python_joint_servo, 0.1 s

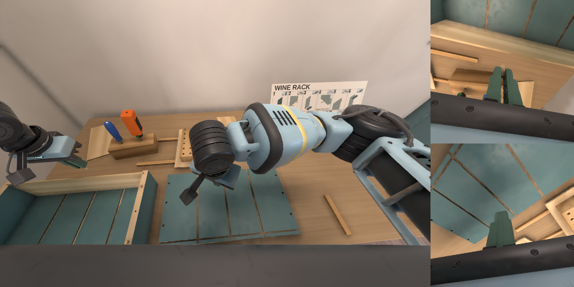R joints 107 13 -87 118 76 -100 128, 370 -7 166, 15 -7 -99, 42 91 0, 0. L joints 83 83 -57 123 81 -86 44, 417 416 187, 18 2 -98, -10 100 1, 6. Torso joints 421. Base. Head 0 50. Camera 183 0 565, 64 0 -77, 0 -100 0
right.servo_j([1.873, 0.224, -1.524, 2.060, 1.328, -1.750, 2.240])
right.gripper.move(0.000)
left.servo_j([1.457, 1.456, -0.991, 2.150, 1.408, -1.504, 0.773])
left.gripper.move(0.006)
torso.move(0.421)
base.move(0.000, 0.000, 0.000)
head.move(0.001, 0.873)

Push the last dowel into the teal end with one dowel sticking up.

left.servo_j([1.406, 1.654, -1.004, 2.192, 1.476, -1.377, 0.663])
left.gripper.move(0.000)
